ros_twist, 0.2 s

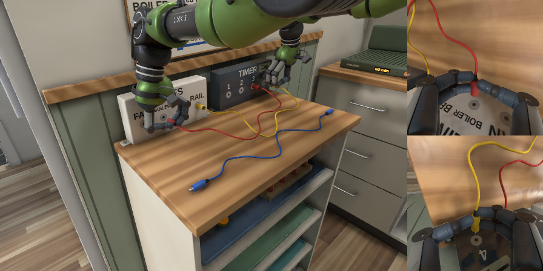R 535 -231 42, 2 41 -91, -7 91 41, 5, tips 0 -11 126, 12 11 130, -12 12 131. L 533 180 43, 3 -41 -91, 6 91 -41, 5, tips 0 11 126, 12 -10 130, -12 -12 131. Base. Camera 45 464 332, 69 -53 -50, -63 -78 -4

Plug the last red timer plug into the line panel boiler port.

right_twist: {linear: {x: -0.002, y: 0.000, z: 0.001}, angular: {x: 0.00, y: 0.00, z: 0.00}}
right_gripper: {position: 0.000}
right_thumb: {thumb_x: 0.000, thumb_y: 0.000, thumb_z: 0.000}
right_index: {index_x: 0.000, index_y: 0.000, index_z: 0.000}
right_middle: {middle_x: 0.000, middle_y: 0.000, middle_z: 0.000}
left_twist: {linear: {x: -0.002, y: -0.001, z: 0.002}, angular: {x: 0.00, y: 0.01, z: -0.02}}
left_gripper: {position: 0.000}
left_thumb: {thumb_x: 0.000, thumb_y: 0.000, thumb_z: 0.000}
left_index: {index_x: 0.000, index_y: 0.000, index_z: 0.000}
left_middle: {middle_x: 0.000, middle_y: 0.000, middle_z: 0.000}
cmd_vel: {linear: {x: 0.000, y: 0.000}, angular: {z: 0.00}}
